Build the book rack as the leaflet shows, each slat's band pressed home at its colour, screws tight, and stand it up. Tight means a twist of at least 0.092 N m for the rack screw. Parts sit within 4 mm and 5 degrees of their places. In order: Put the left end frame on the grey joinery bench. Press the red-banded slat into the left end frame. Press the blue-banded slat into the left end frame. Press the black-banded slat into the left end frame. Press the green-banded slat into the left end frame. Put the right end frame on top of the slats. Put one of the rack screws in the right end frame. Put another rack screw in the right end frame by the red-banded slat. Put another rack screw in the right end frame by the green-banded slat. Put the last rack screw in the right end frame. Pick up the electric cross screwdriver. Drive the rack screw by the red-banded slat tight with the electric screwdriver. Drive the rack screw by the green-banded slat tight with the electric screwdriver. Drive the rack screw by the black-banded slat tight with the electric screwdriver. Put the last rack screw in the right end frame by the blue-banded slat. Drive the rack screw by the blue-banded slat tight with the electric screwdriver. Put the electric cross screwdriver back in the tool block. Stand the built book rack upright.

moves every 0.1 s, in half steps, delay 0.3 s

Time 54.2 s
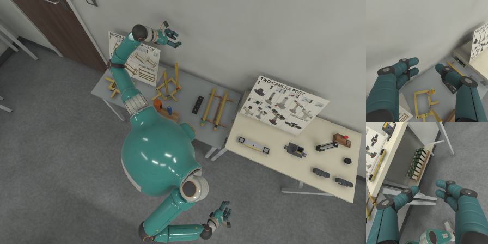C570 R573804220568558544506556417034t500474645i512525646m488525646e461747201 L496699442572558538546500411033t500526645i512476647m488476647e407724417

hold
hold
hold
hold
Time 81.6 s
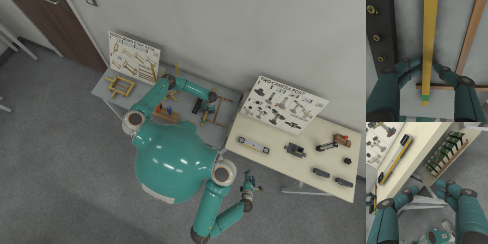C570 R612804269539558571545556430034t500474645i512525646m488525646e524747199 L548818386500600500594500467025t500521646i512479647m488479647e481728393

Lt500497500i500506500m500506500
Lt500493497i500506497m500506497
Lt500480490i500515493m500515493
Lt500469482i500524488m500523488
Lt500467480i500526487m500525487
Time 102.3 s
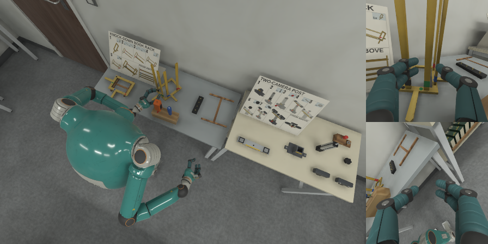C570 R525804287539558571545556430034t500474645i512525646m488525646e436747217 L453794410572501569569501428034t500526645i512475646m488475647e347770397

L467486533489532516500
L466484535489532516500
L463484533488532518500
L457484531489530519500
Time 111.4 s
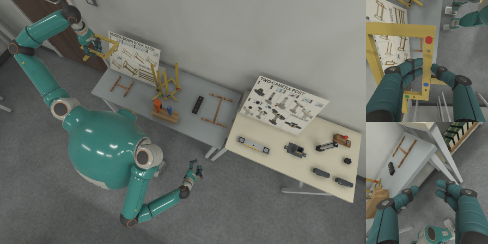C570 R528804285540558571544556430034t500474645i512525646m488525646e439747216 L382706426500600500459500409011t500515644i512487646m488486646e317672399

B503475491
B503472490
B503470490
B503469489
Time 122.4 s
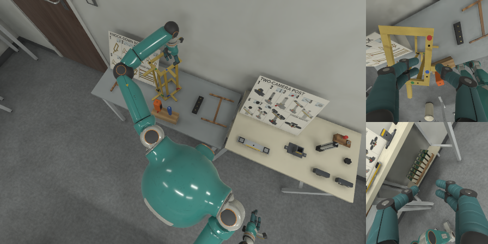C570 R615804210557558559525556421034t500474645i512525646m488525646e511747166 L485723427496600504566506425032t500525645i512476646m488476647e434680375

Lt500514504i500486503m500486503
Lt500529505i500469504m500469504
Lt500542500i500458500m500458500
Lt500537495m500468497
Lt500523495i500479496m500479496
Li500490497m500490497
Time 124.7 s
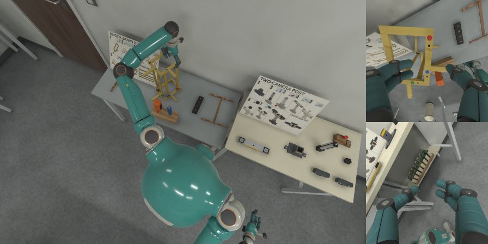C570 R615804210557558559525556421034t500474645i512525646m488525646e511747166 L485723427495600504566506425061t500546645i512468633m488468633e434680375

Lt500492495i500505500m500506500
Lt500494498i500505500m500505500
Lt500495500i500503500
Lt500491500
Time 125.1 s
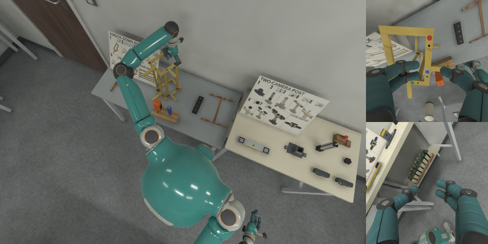C570 R615804210557558559525556421034t500474645i512525646m488525646e511747166 L485723427495600504566506425033t500531631i512480631m488481631e434680375

Lt500493500
Lt500494500
Lt500495500
Lt500499499i500501499m500501499
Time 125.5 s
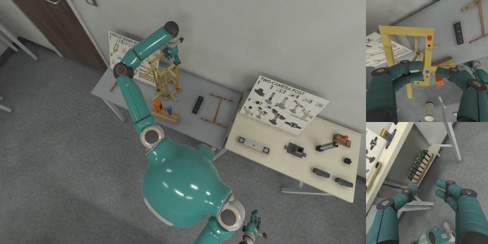C570 R615804210557558559525556421034t500474645i512525646m488525646e511747166 L485723427495600504566506425021t500524630i512485631m488486631e434680375

Lt500497497i500504498m500504498
Lt500499499i500501499m500501499
Lt500496499i500502499m500502499
L512506494502500501500t500499501i500498501m500498501
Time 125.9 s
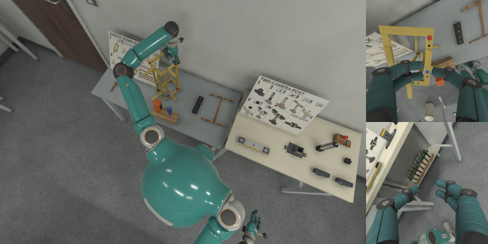C570 R615804210557558559525556421034t500474645i512525646m488525646e511747166 L485723427495600504566506425014t500517630i512486630m488486631e434680375

L531516483505502503500t500500501
L552528470512504508500
L565538462515506510500i500499501
L571550457516508511500t500500501e531498514
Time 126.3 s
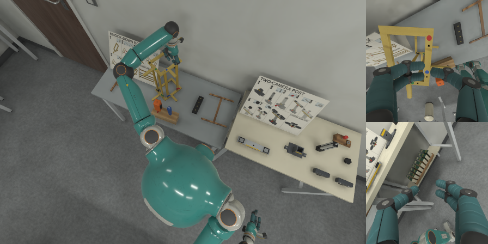C570 R615804210557558559525556421034t500474645i512525646m488525646e511747166 L486723426495600505566507425009t500514628i512488629m488488629e434680376

L568564454519508511500e539498514
L559574456519506508500
L549584456515504506500
L540588460512502504500
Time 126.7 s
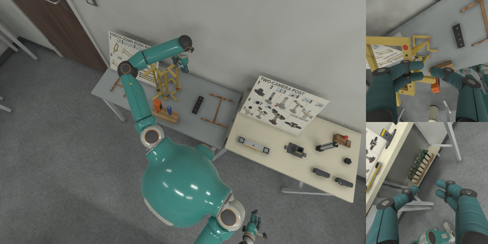C570 R615804210557558559525556421034t500474645i512525646m488525646e511747166 L499732419488598515561519423012t500515629i512486631m488486630e439680378

L533592459508502503500
L528594459502500501500
L526594459497496501500e545532516
L526596462494496498500e543534515
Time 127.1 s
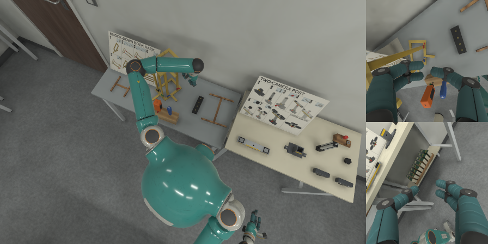C570 R615804210557558559525556421034t500474645i512525646m488525646e511747166 L511750410483595528557532425012t500515630i512486631m488486630e448683382

L529594464492494494500e540540513
L528596466486494493500
L527594468482494488500
L523596467479494485500
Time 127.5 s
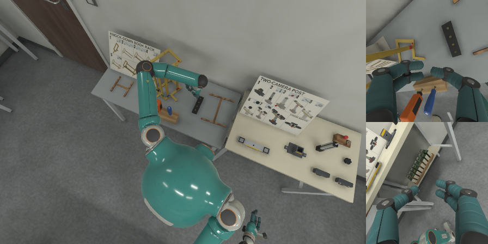C570 R615804210557558559525556421034t500474645i512525646m488525646e511747166 L517771401482595527558532426012t500515630i512486631m488486630e458690386

L517592468475496483500
L509586470476498486500e496546502
L504574476482498488500e497538501
L502560487488500492500
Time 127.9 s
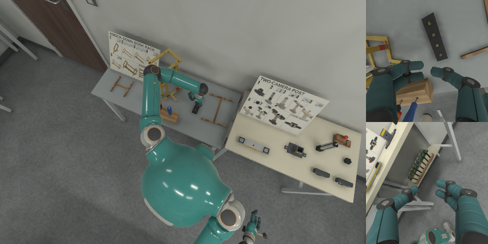C570 R615804210557558559525556421034t500474645i512525646m488525646e511747166 L523792393489598514564518425012t500515630i512486631m488486630e463702388

L499552494495500497500
L499534497
L498514499
hold
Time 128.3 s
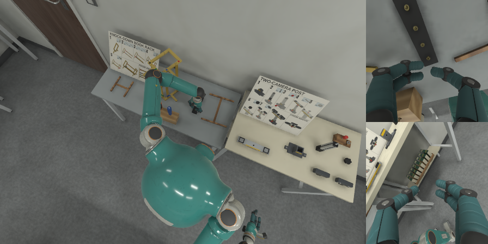C570 R615804210557558559525556421034t500474645i512525646m488525646e511747166 L525809388497600500566502425012t500515630i512486631m488486630e463712388

hold
hold
hold
L502502501
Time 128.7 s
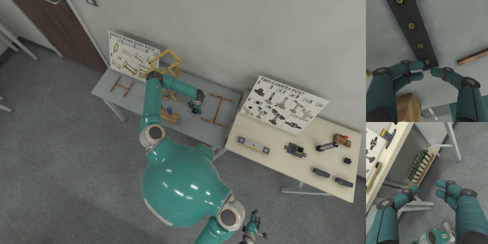C570 R615804210557558559525556421034t500474645i512525646m488525646e511747166 L525814387498600499566501425012t500515630i512486631m488486630e464715388

L502506501
L502508501
L502508501
L502508501501500498500
L500508500
L500506500
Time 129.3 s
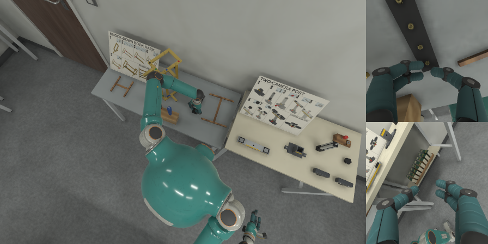C570 R615804210557558559525556421034t500474645i512525646m488525646e511747166 L525815387498600499566501425012t500515630i512486631m488486630e464715388

L500504500
L500504500
L500506500
L500506500
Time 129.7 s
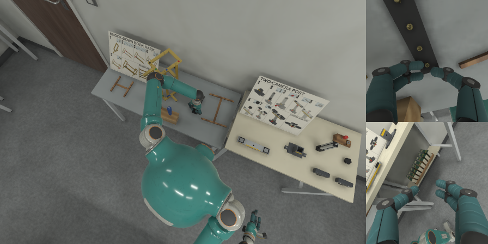C570 R615804210557558559525556421034t500474645i512525646m488525646e511747166 L525817387498600500566501425012t500515630i512486631m488486630e465716388

L500504500
L500504500
L500504500
L500504500
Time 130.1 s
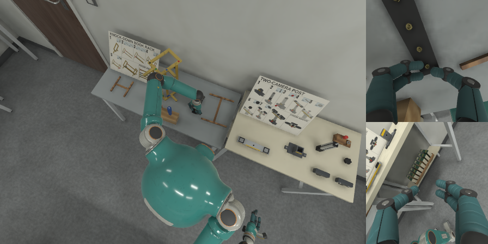C570 R615804210557558559525556421034t500474645i512525646m488525646e511747166 L525818388498600500566501425012t500515630i512486631m488486630e465717388

L500506500
L500506500
L500500500
hold
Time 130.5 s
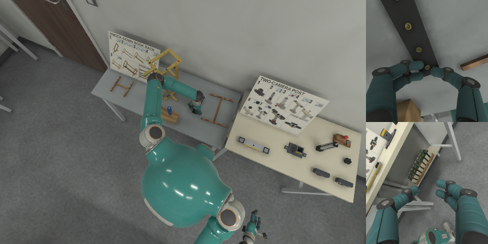C570 R615804210557558559525556421034t500474645i512525646m488525646e511747166 L525819388498600500566501425012t500515630i512486631m488486630e465718388

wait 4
L500496500
L500492500
hold
hold
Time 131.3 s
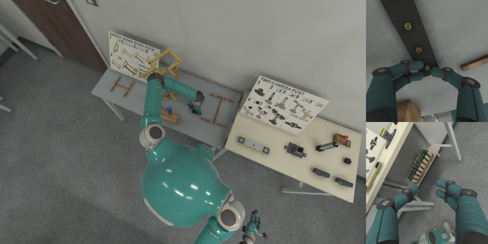C570 R615804210557558559525556421034t500474645i512525646m488525646e511747166 L525819388498600500566501425012t500515629i512486631m488486630e465718388

hold
Lt500495500i500505500m500505500
hold
Lt500495500i500505500
Lt500496500i500505500m500505500
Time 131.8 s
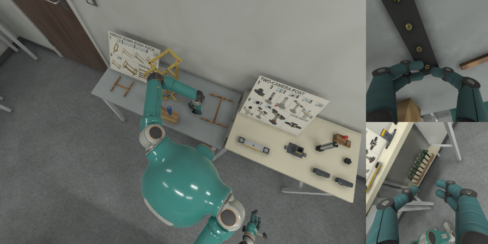C570 R615804210557558559525556421034t500474645i512525646m488525646e511747166 L525818388498600500566501425012t500515630i512486631m488486630e465717388

Lt500501500i500501500
Lt500500499m500502500
Lt500498498i500502498m500500499
Lt500496498i500503498m500500499
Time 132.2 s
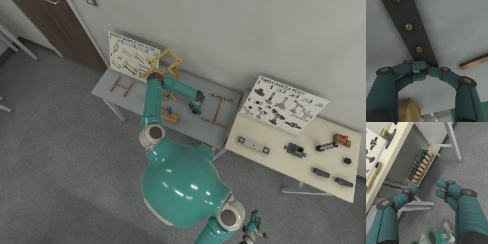C570 R615804210557558559525556421034t500474645i512525646m488525646e511747166 L525818388498600500566501425002t500510630i512490631m488492630e465717388

Lt500497498
Lm500501500
Li500504498
Lt500498499
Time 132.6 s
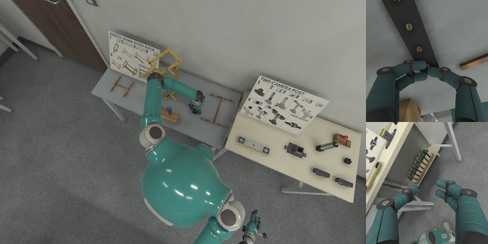C570 R615804210557558559525556421034t500474645i512525646m488525646e511747166 L525818388498600500566501425000t500510629i512491631m488494630e465717388

hold
Lt500496498i500506497m500502499
Lt500495497m500502498
L500498500i500507496
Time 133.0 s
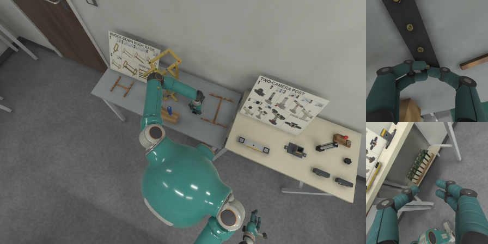C570 R615804210557558559525556421034t500474645i512525646m488525646e511747166 L525818388498600500566501425000t500509629i512491631m488494630e465717388

L500496500m500502499
L500496500t500495498
L500496500
L499496502
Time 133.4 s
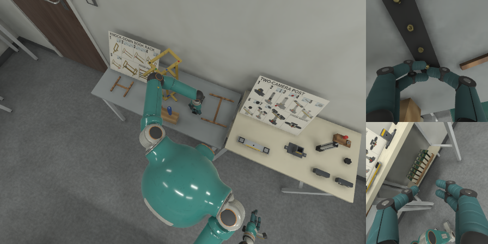C570 R615804210557558559525556421034t500474645i512525646m488525646e511747166 L525818387498600500566501425000t500508629i512491631m488496628e465717388

hold
L500500500i500509495
hold
hold
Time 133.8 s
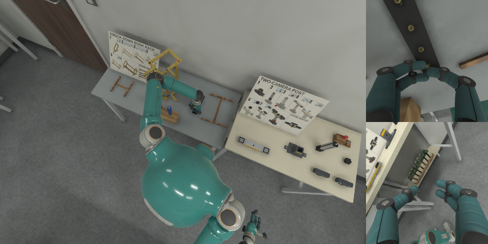C570 R615804210557558559525556421034t500474645i512525646m488525646e511747166 L525817388498600500566501425000t500508629i512490631m488497628e464717388

L500486500
L500470500
L499456502
L497444501499498502500
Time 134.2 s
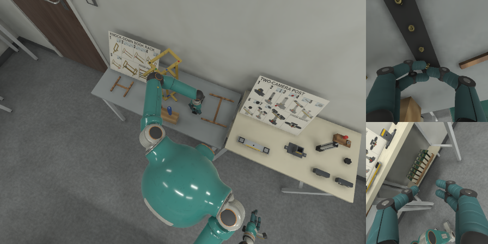C570 R615804210557558559525556421034t500474645i512525646m488525646e511747166 L525817388498600500566501425000t500508629i512491631m488497628e464717388

L495426504500492500500
L491412506500488500500
L488400506498486499500e467442495
L485398507499484502500e470442491
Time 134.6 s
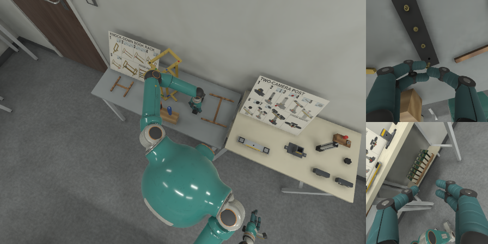C570 R615804210557558559525556421034t500474645i512525646m488525646e511747166 L525807388498600500567501425000t500508629i512491631m488497628e462711388

L487396508499484502500e469448488
L489396509500484500500e470452487
L487400508500484500500e473456486
L487398508499484502500
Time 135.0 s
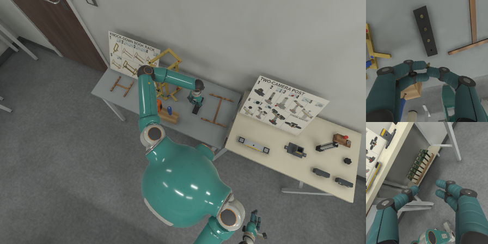C570 R615804210557558559525556421034t500474645i512525646m488525646e511747166 L522786389499600500574501433000t500508629i512491631m488497628e454699387

L484396509499484502500
L480398511500484500500
L474400516500482500500
L469404520499480502500
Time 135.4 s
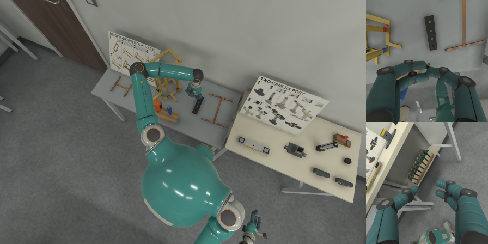C570 R615804210557558559525556421034t500474645i512525646m488525646e511747166 L520763391499600499582501443000t500508629i512491632m488497628e448689384

L460406523499478502500
L451414529500478500500
L439426536502474501500
L428438541502472501500t500496498i500510494
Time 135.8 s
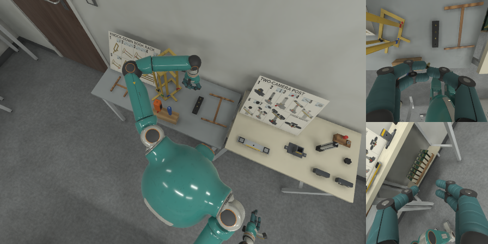C570 R615804210557558559525556421034t500474645i512525646m488525646e511747166 L514740394499600499589500455000t500508629i512491632m488497628e442683380

L421456545500472500500
L416472549500472500500
L412486551500472500500
L410496553500472500500
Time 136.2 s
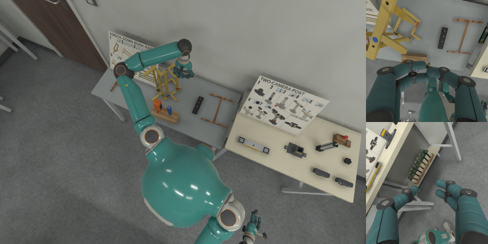C570 R615804210557558559525556421034t500474645i512525646m488525646e511747166 L501723402500600500596500473000t500508629i512491632m488497628e433680375

L408502553501474503500
L409504551501476503500
L412506551502476501500
L416508549502476501500
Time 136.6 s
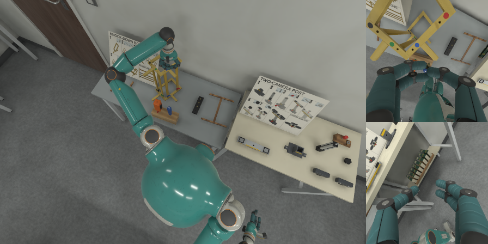C570 R615804210557558559525556421034t500474645i512525646m488525646e511747166 L481719413501600499600499495000t500508629i512491632m488497628e423681370

L430514542502480501500
L447522531500484500500
L471532517
L489536505
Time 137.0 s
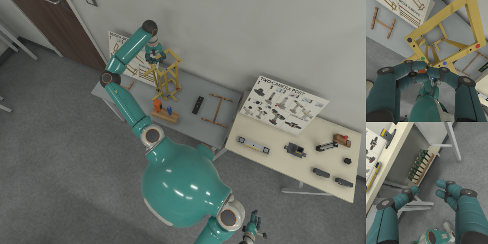C570 R615804210557558559525556421034t500474645i512525646m488525646e511747166 L461720424500600499599500513000t500508629i512491632m488497628e418682367

L500524500
hold
hold
L500500500
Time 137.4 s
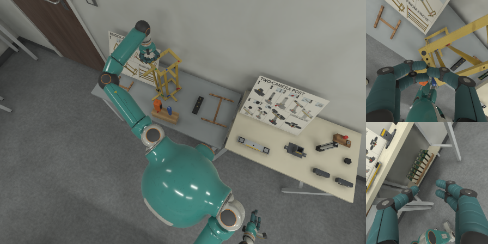C570 R615804210557558559525556421034t500474645i512525646m488525646e511747166 L453727428500600499598500520000t500508629i512491632m488497628e416683366

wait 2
L500500500502500504500
L500502500503500509500t500496499i500510493
L501502498504500512500
L503502499503500514500
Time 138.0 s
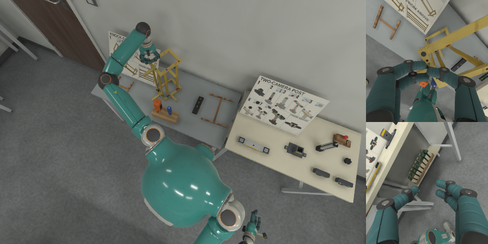C570 R615804210557558559525556421034t500474645i512525646m488525646e511747166 L453728428500600499598500520000t500508629i512491632m488497628e416684365

L503504499503500514500
L501504498502500511500
L498502499502500511500
L500502500503500514500
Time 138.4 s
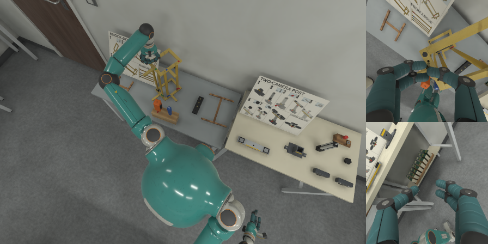C570 R615804210557558559525556421034t500474645i512525646m488525646e511747166 L453728428491600501598508520000t500508630i512491632m488497628e417684366

L503504499503500514500
L501504498502500511500
L500508500502500508500
L500512500502500508500
